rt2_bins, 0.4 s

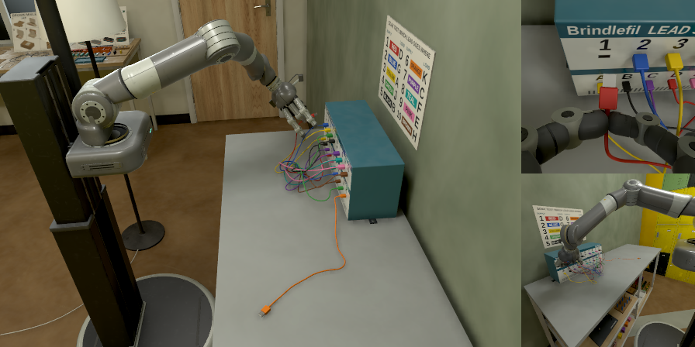R 724 320 165, 65 -15 -74, -16 -99 6, 0, tips 0 -11 159, 30 95 176, 0 8 161, -30 95 176. Base. Camera 477 -1133 893, 3 83 -55, 100 -7 -5

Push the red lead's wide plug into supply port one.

0 136 128 121 127 128 129 255 128 127 129 128 127 128 128 130 130 128 128 128 128 128 128
